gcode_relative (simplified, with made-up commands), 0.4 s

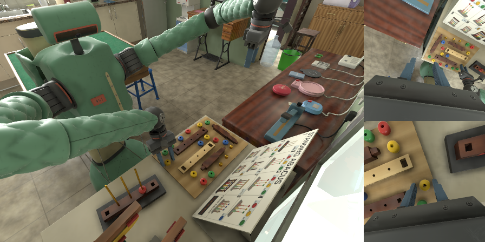R 584 -54 29, 35 -12 -93, -32 -95 0, 41. L 716 331 364, 0 0 -100, 0 -100 0, 44. Camera 876 -355 675, -41 58 -70, 81 58 0

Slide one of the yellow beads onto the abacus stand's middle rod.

T1 G91 G1 X-0.5 Y0.4 Z-1.3 A0.0 B0.0 C0.0 S0.7
T2 G91 G1 X-0.1 Y0.3 Z0.0
